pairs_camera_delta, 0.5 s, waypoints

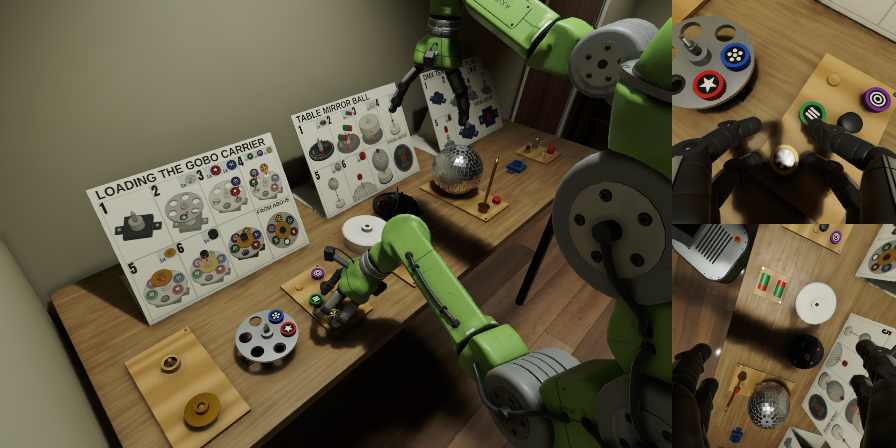R 197 -241 864, -3 80 60, -91 -27 31, 126, tips 18 -74 147, 18 74 147, -18 74 147, -18 -74 147. L -15 169 851, -54 58 61, 26 -58 77, 41, tips 18 29 147, 18 -28 146, -18 -28 147, -18 28 146. Base. Camera 699, 2 -79 -61

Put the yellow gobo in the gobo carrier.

R: position x=-1 y=+0 z=+0 rotation rx=+0.0 ry=-0.4 rz=-0.3 | L: position x=+0 y=+10 z=+9 rotation rx=+0.2 ry=+0.1 rz=+0.1 grip=-1 thumb thumb_x=+0 thumb_y=+0 thumb_z=+0 index index_x=+0 index_y=+0 index_z=+0 middle middle_x=+0 middle_y=+0 middle_z=+0 ring ring_x=+0 ring_y=+0 ring_z=+0 | base forward=+0 left=-1 turn_left=+0.0
